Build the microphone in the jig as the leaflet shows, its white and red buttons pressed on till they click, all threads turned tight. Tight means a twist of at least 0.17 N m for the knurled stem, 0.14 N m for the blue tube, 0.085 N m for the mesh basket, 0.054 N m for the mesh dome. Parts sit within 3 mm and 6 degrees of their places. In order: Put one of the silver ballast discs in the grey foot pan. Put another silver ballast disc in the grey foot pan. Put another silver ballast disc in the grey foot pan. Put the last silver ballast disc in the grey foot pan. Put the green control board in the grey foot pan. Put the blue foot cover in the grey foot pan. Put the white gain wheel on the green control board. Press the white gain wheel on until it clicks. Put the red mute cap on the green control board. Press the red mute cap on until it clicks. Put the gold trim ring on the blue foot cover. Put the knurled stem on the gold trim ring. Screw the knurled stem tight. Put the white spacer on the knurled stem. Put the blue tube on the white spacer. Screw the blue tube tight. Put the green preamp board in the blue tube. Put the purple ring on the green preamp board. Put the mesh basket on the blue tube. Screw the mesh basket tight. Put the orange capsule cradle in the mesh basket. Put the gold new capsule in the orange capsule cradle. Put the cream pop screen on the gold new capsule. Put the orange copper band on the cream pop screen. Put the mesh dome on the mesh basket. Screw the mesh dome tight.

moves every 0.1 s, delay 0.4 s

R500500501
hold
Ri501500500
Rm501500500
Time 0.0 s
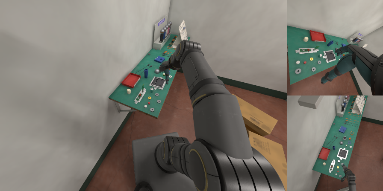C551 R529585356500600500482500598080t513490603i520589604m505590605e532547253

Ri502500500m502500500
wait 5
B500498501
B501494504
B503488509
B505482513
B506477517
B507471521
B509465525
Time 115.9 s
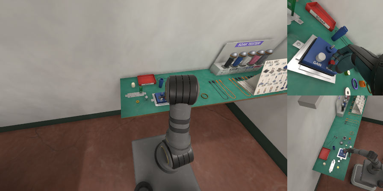C551 R547659376502600503512497599011t513526604i521550605m505550605e529553301

Rt500496500i500504500m500504500
Ri500504500m500504500
Rt500499500i500504500m500503500
Ri500502500m500502500
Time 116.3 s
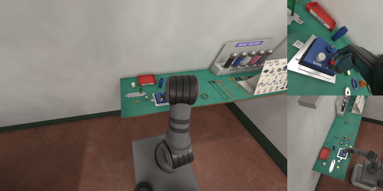C551 R548659375502600503512497599015t513524604i520552605m505552605e528553301

hold
R499498500499500501500
R499494500498500501500
R499492500497500502500
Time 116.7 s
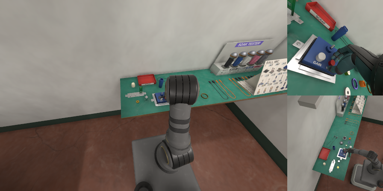C551 R548659375502600503512497599022t513521604i520557605m505556605e528553301

R500490501
R502491502
R501495501
hold
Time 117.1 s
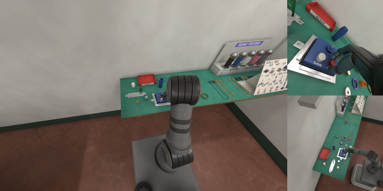C551 R547658375501600501512499599022t513522604i520557605m505557605e532552299

hold
hold
Rt500504500i500496500m500497500
Rt500505500i499495500m500495500
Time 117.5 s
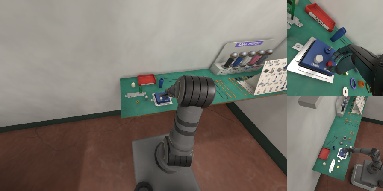C551 R547656376500600500513500599022t513522604i520557605m505557605e537551297

Rt500505500i499495500
Rt500504500i500494500m500495500
Rt500504500i500495500m500495500
Rt500504500i500494500m500495500
Rt500504500i500494500m500495500
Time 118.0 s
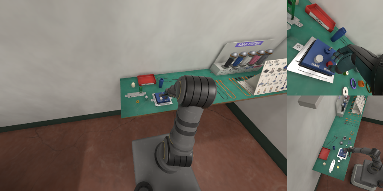C551 R547656375500600500512500599015t513525604i520553605m505553605e537551297

Rt500504500i500494500m500495500
Rt500504500m500495500
Rt500504500i500497499m500496500
R500501500t500504500
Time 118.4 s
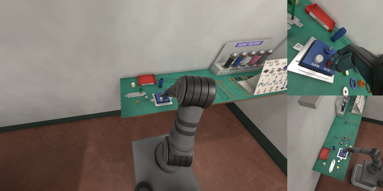C551 R547656375500600500512500599005t513530604i520547606m505548605e537551297

R500504500t500505499i499497499m500498499
R500506500t501513494i498493497m499494496
R500507501t501514494m499493496
R501510501t503522489i496489495m499490494
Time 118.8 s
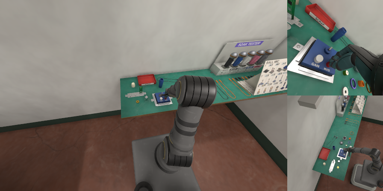C551 R547656375500600500512500599000t513534605i520542605m505543605e536551297

R501512501t503524488i496489495m499490494
R502513500
Rt505522488i499488494
Ri497490495
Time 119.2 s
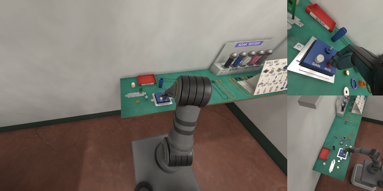C551 R547657376500600500512500599000t513537603i520540605m505540603e534552299

hold
hold
R502504499t504520490i497492496m499492496
R501494500t502508496i499501500m500502500
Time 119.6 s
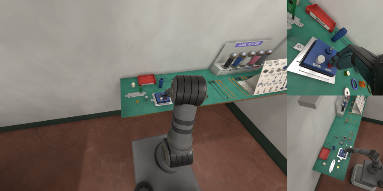C551 R547657377500600501512499599000t512539603i520538604m505539603e533552301

R497487500499498500500t501488501i501516502m501517502e509494487
R491482501500496500500t500476501i501522501m501520502e497494487
R486481500500494500500t500476502i501519500m501521502e488494488
R481483500499493500500i499514500m500513501
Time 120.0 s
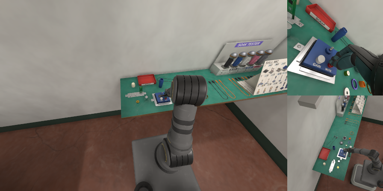C551 R547657376500600501512499599000t513538603i520538604m505539603e534551299

R464490499499486500500
R444497498500478500500m499502500
R431502498500473500500
R427503498500471500500
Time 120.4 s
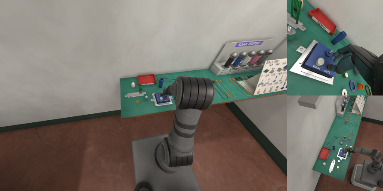C551 R543651375500600500507500600029t513518604i521560606m506561605e532549294

R426505498500471501500
R427508497500472501500
R435515498500475501500
R445522499500478501500
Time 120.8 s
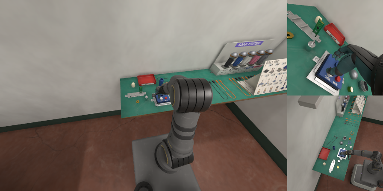C551 R523650375501600500479500598037t513514604i520564606m505565605e529549293

R460523500500484501500
R474518500500489501500
R487510500
hold
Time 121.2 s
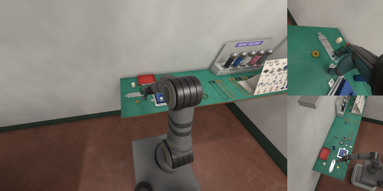C551 R497654374501600500447501585038t513514604i520564606m505565605e526553300

hold
hold
hold
hold
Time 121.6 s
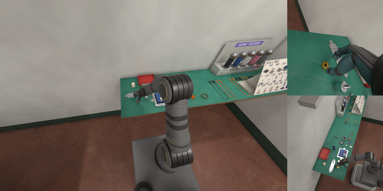C551 R487660373500600500436500577038t513514604i520564606m505565605e526556306

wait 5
R500505500e499502503
R501511500e501505507
R501517500
R501519500
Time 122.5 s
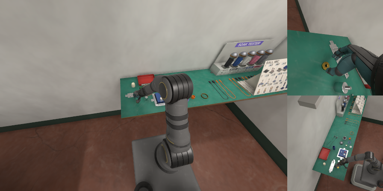C551 R487660373500600500437500577038t513514604i520564606m505565605e526556306

R501516500
R501512500501500500500
hold
R500502500
